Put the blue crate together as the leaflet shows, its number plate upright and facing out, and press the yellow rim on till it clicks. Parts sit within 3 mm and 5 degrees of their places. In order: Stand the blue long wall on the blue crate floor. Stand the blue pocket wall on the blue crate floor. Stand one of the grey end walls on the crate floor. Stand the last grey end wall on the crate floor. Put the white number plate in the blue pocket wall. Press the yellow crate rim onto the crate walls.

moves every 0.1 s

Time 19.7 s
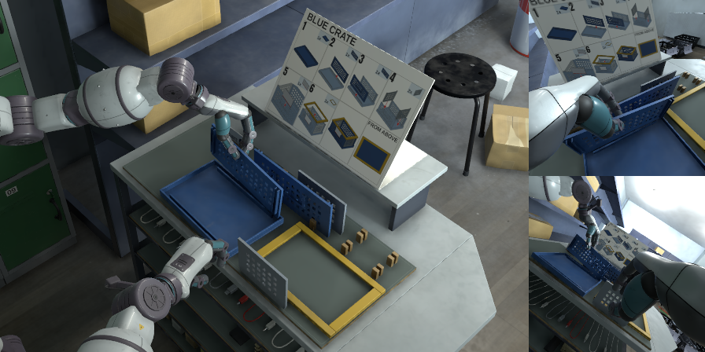C545 R468798479528587541550450571028t521534653i530582655m506582655e413754327 L481801575517592465417494445000t523452653i530431652m506433652e340786589

L502502501
L502501502
L501502501
L500504501
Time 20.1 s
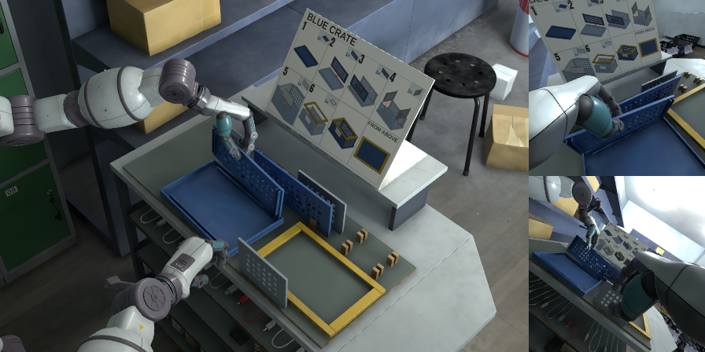C545 R468798479528587541550450571028t521534653i530582655m506582655e413754327 L482802576517592465417494445000t523452653i530431652m506433652e341786588

L499506500499500499500
L499507501498500499500
L498507502498500498500
L497507503497500497500
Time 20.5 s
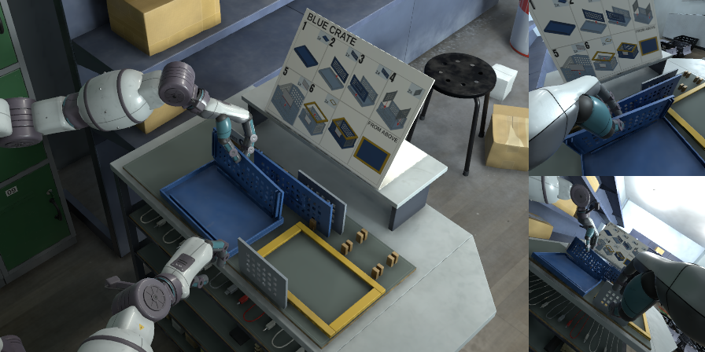C545 R468798479528587541550450571028t521534653i530582655m506582655e413754327 L481804576518591463416494445000t523452653i530431652m506433652e339787588

L496509503496500497500
L497508503496500497500
L497507502497500497500
L498507502498500498500
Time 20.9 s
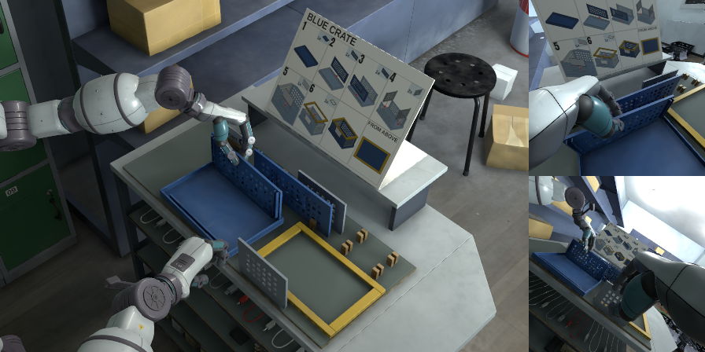C545 R468798479528587541550450571028t521534653i530582655m506582655e413754327 L480808577522589459416495446000t523452653i530431652m506433652e335789587

L498505502498500498500
L499504501
L499502501
hold
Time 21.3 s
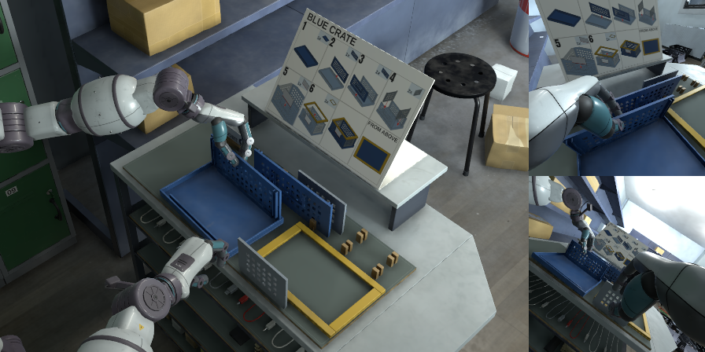C545 R468798479528587541550450571028t521534653i530582655m506582655e413754327 L480809578523587457416496446000t523452653i530431651m506433652e333790586

hold
Lt500492497i500505498m500503498
L500501500t499500500i500501500m500501500
Lt500501500i500499500m500499500
L500499500m500499500
L500495500t500500499i500499500m500498500
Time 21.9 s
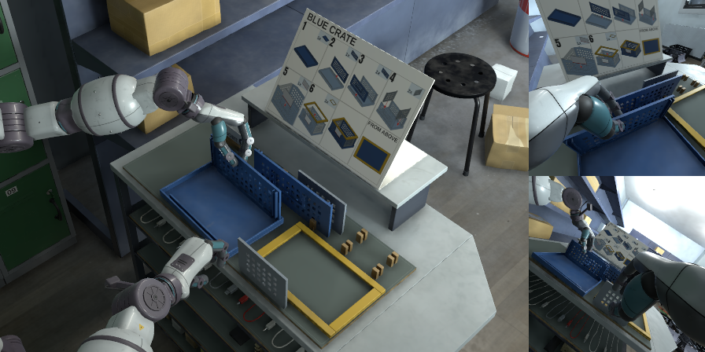C545 R468798479528587541550450571028t521534653i530582655m506582655e413754327 L480809578523587457416496446004t523455653i531429652m505431652e333790587

L500488500t500501500i500498500
L502477499t500504500i500495500m500496500
L505469497500499500500
L520469490502496500500t500505500i500495501m500495501
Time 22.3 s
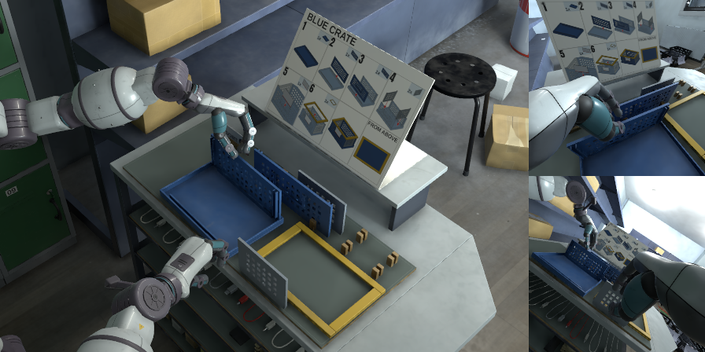C545 R468798479528587541550450571028t521534653i530582655m506582655e413754327 L481799577524587458417496445012t523458653i531425652m505428652e336788588

L536476483503494501500t499504500i500495502m500496502
L549484477504493501500i499496502m500496502
L552488477504492500500t499502500m500497501
L547495478504492500500m500498501e545492478
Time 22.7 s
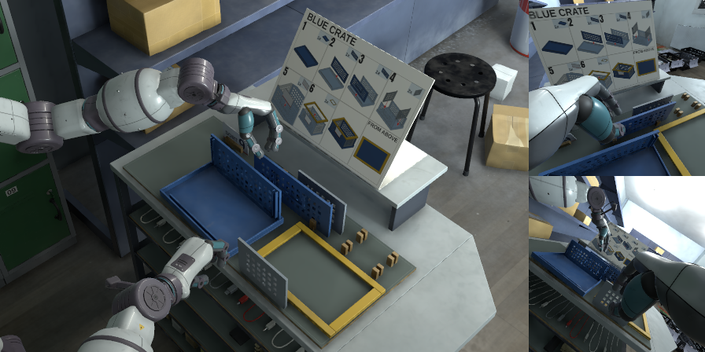C545 R468799479528587541550450571028t521534653i530582655m506582655e413754327 L500793569527589464423498437020t522462653i530420654m505423654e354785582

L538500482504493500500i500501501
L524506489503495500500
L512510494m500499500
L503510499501499499500i500501500
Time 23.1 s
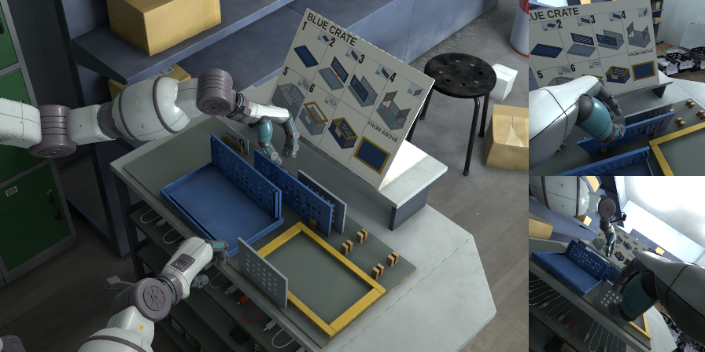C545 R468798479528587541550450571028t521534653i530582655m506582655e413754327 L509796566528591468426499432020t522462653i530421655m505422654e365783576

hold
hold
hold
hold
L500506500
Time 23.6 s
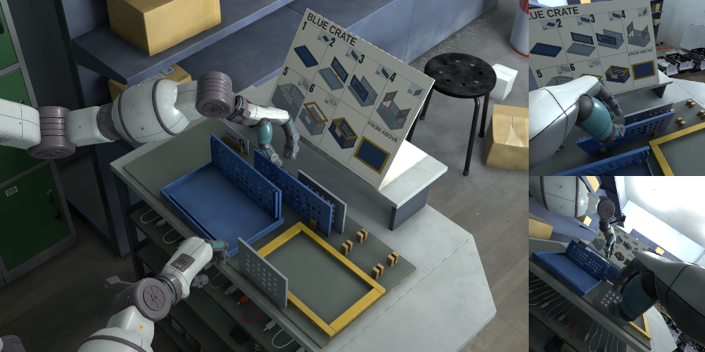C545 R468798479528587541550450571028t521534653i530582655m506582655e413754327 L509796566529590469426500432020t522462653i530422655m505421654e364784575

L500512500
L500520500
L501522500
L500524500
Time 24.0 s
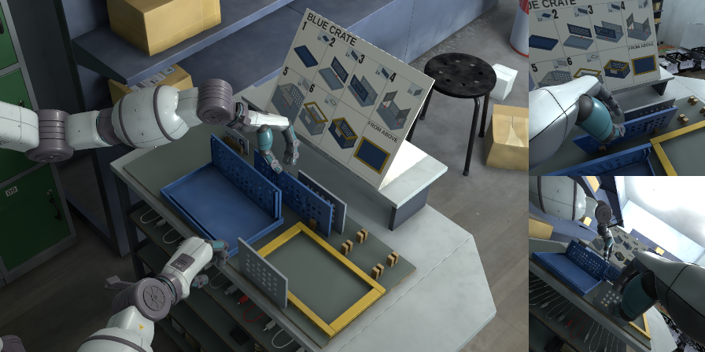C545 R468798479528587541550450571028t521534653i530582655m506582655e413754327 L509802566529591469426500432020t522462653i530422655m505421654e363786574

L500523499500500501500
L500518500
L500512500
L499506500
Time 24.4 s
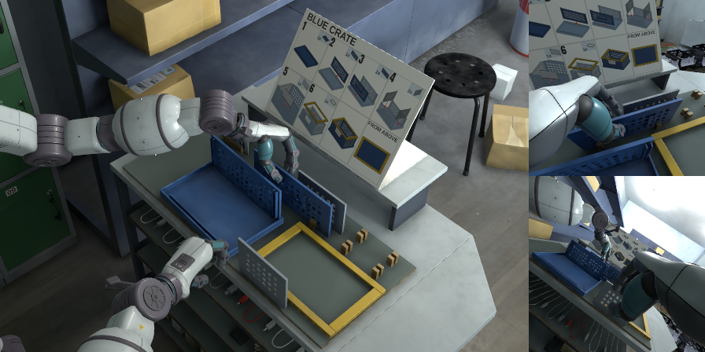C545 R468798479528587541550450571028t521534653i530582655m506582655e413754327 L509810566528591469426499432020t522462653i530422655m505421654e362788572

hold
hold
hold
Lt500494500i500504500m500505500
Lt501490499i500510497m500507499
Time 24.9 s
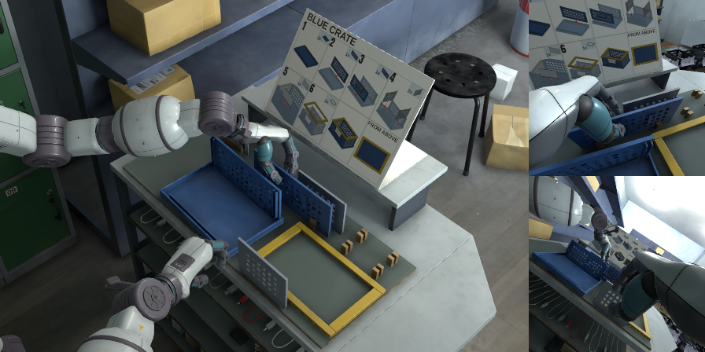C545 R468798479528587541550450571028t521534653i530582655m506582655e413754327 L509810565528591469426500432019t522461653i530422655m505422654e362788572

Lt501490499m500507498
Lt501488498i500509497m501508497
Lt501488497i500509496m501507497
Lt501486496i500509496m501507498
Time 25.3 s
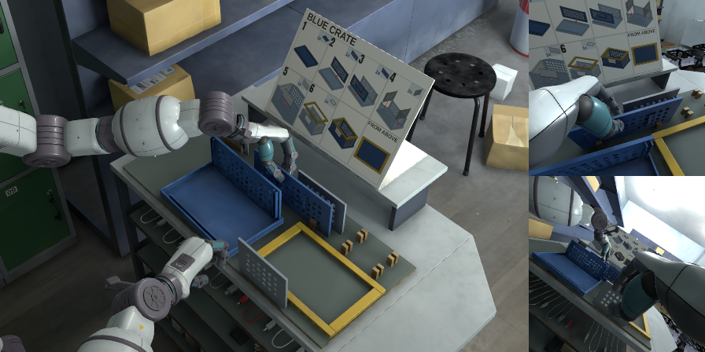C545 R468798479528587541550450571028t521534653i530582655m506582655e413754327 L509811565528591469426500432003t523453653i530430653m506430653e362788572

Lt501484494i500509496m500507497
Li500509496m500507497
Lm500508496
hold
Lm500509495
L500500500
hold
L500498501499501500500
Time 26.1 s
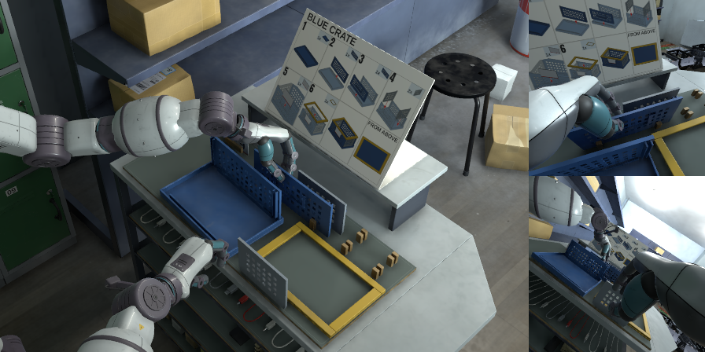C545 R468798479528587541550450571028t521534653i530582655m506582655e413754327 L509811565528591469426500432001t522452653i531431652m505431652e362788572

L500493501498504500500
L500487502496507500500e501490512
L501481502494509500500
L499475501494508500500
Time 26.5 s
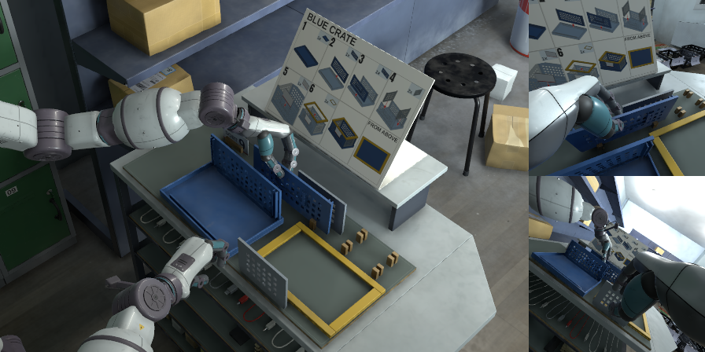C545 R468798479528587541550450571028t521534653i530582655m506582655e413754327 L509806566525589462421497439000t523452653i531431652m505432651e362785576

L496469497496505500500
L494462496
L496455496
L498453498
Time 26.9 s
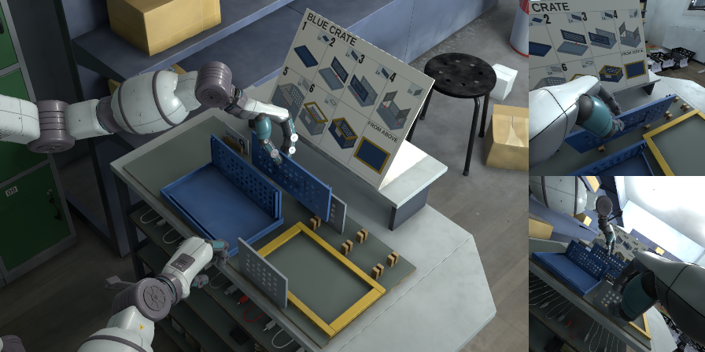C545 R468798479528587541550450571028t521534653i530582655m506582655e413754327 L507792564524588459418495442000t523452653i531431652m505433651e364781579

L500452499e513482510
L496454499e510482511
L488458498e504486512
L474470495501501501500
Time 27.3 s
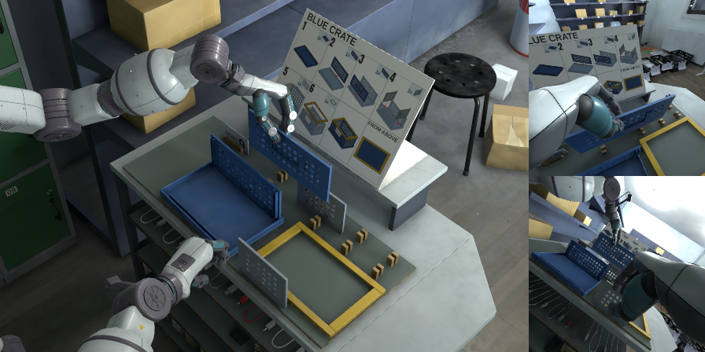C545 R468798479528587541550450571028t521534653i530582655m506582655e413754327 L505774564524588459418495442000t523452653i531431652m505433651e367775583

L459487491502501502500
L448501489502501502500
L444505488502502502500
L444506488502502502500
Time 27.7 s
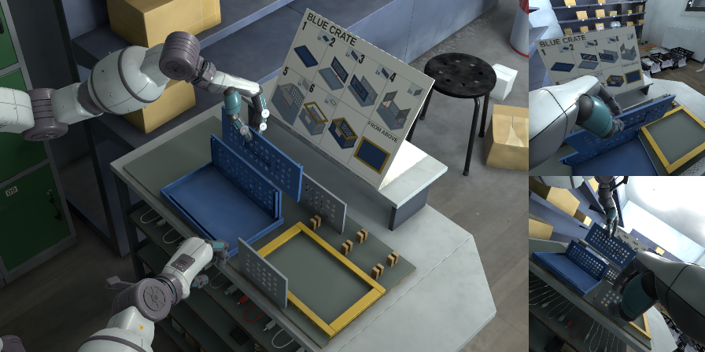C545 R468798479528587541550450571028t521534653i530582655m506582655e413754327 L487771559522590461418496443000t523452653i531431652m505433651e355780587

L444506488502502503500
L445507488502501503500
L446508488501501503500e461507511
L451514489501502503500
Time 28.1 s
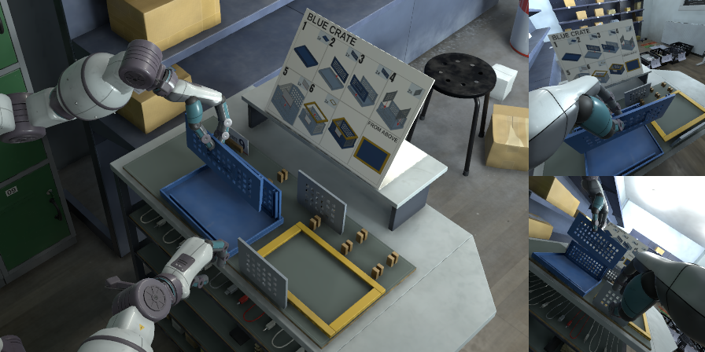C545 R468798479528587541550450571028t521534653i530582655m506582655e413754327 L465774554519591464417495444000t523452653i531431652m505433651e339785590

L459522491501502503500
L469529492
L480533493
L489534495
